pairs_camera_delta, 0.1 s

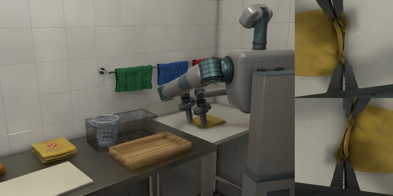R 408 200 2063, 20 89 40, 78 -39 49, 4. L 326 175 2172, 24 91 35, -78 39 -49, 7. Base. Camera 710, -2 -97 -24

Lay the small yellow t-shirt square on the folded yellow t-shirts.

R: position x=+1 y=+1 z=+0 rotation rx=-0.5 ry=+0.0 rz=+0.0 grip=+20 | L: position x=+1 y=+5 z=+1 rotation rx=-0.3 ry=+0.0 rz=+0.0 grip=-2 | base forward=+0 left=+0 turn_left=+0.0
